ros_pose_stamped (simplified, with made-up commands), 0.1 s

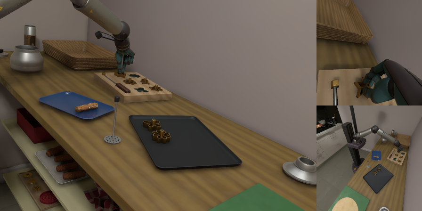R 771 186 59, 7 4 -100, 74 66 8, 5, tips 15 36 124, 24 55 125, 6 56 126, -10 43 56, -22 42 51. Base. Camera -30 -936 412, 65 68 -34, 75 -64 15
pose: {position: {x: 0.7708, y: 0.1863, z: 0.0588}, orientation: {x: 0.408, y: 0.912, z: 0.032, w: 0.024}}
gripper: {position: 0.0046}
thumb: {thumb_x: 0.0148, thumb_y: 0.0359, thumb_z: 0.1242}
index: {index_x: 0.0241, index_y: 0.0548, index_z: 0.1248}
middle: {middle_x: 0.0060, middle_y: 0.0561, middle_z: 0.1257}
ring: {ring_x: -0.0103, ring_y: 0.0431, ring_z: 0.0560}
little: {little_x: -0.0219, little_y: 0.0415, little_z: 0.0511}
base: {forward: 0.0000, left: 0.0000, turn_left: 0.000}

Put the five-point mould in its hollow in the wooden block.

pose: {position: {x: 0.7703, y: 0.1856, z: 0.0527}, orientation: {x: 0.409, y: 0.912, z: 0.033, w: 0.024}}
gripper: {position: 0.0000}
thumb: {thumb_x: 0.0144, thumb_y: 0.0471, thumb_z: 0.1203}
index: {index_x: 0.0231, index_y: 0.0508, index_z: 0.1241}
middle: {middle_x: 0.0056, middle_y: 0.0484, middle_z: 0.1220}
ring: {ring_x: -0.0107, ring_y: 0.0427, ring_z: 0.0555}
little: {little_x: -0.0215, little_y: 0.0415, little_z: 0.0511}
base: {forward: 0.0000, left: 0.0001, turn_left: 0.000}
